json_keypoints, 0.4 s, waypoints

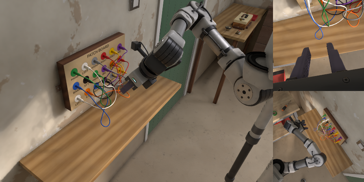R 652 150 1142, 57 -13 -81, -23 -97 -1, 33. Base. Camera 417 737 1608, 26 -75 -61, -93 -36 5
{"arm": {"points": [582.9, 165.4, 1239.1, 657.9, 175.4, 1142.3, 645.8, 124.1, 1142.0]}, "base": [0.0, 0.0, 0.000]}

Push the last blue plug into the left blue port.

{"arm": {"points": [549.6, 155.1, 1270.4, 620.4, 165.5, 1170.5, 608.2, 114.2, 1170.4]}, "base": [0.0, -0.9, 0.000]}
